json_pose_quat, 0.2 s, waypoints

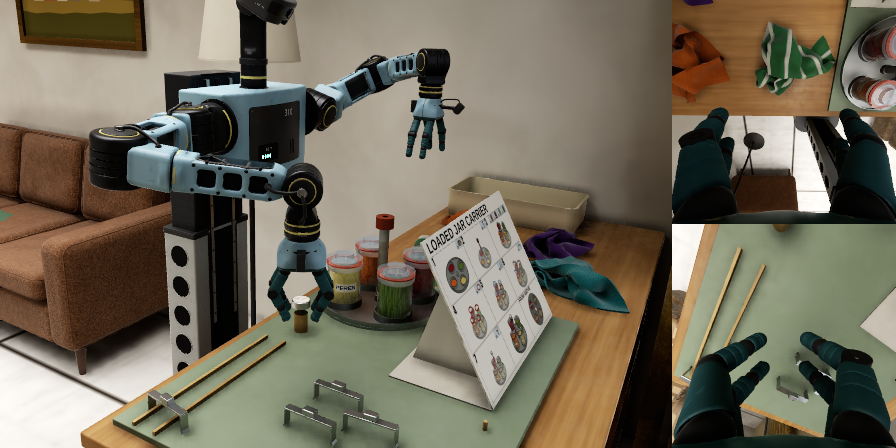R 432 -355 140, -1 1 -100, 84 54 0, 34, tips 18 -25 131, 19 25 131, -19 25 131, -19 -25 131. L 363 324 310, 0 0 -100, 0 -100 0, 112, tips 19 66 131, 19 -66 131, -19 -66 131, -19 66 131. Base. Camera 973 -1160 611, -48 82 -31, 86 52 3
{"right": {"position": [0.432, -0.355, 0.140], "rotation": [0.006, -0.481, -0.877, -0.002], "gripper": 0.034, "thumb": [0.018, -0.025, 0.131], "index": [0.019, 0.025, 0.131], "middle": [-0.019, 0.025, 0.131], "ring": [-0.019, -0.025, 0.131]}, "left": {"position": [0.363, 0.324, 0.310], "rotation": [0.001, 1.000, 0.000, -0.001], "gripper": 0.112, "thumb": [0.019, 0.066, 0.131], "index": [0.019, -0.066, 0.131], "middle": [-0.019, -0.066, 0.131], "ring": [-0.019, 0.066, 0.131]}, "base": [0.000, 0.000, 0.000]}

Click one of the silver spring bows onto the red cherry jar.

{"right": {"position": [0.471, -0.405, 0.125], "rotation": [0.003, -0.577, -0.816, 0.000], "gripper": 0.033, "index": [0.019, 0.024, 0.131]}}
